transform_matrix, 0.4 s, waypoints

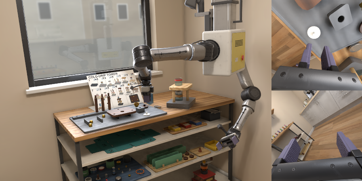R -98 238 682, -7 100 5, 85 8 -52, 94. L 425 295 911, -1 -1 -100, 37 -93 1, 27. Base. Camera -595 1670 1344, 62 -76 -21, -78 -62 -6
right matrix: 0.524 0.849 -0.068 -0.098 -0.005 0.084 0.996 0.238 0.852 -0.522 0.048 0.682; gripper: 0.094
left matrix: 0.928 0.373 -0.005 0.425 0.373 -0.928 -0.010 0.295 -0.009 0.008 -1.000 0.911; gripper: 0.027
base: 0.000 0.000 0.000

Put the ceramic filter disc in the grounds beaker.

right matrix: 0.524 0.849 -0.068 -0.098 -0.006 0.083 0.997 0.238 0.852 -0.521 0.049 0.682
left matrix: 0.928 0.374 -0.001 0.427 0.374 -0.928 -0.010 0.308 -0.004 0.009 -1.000 0.882
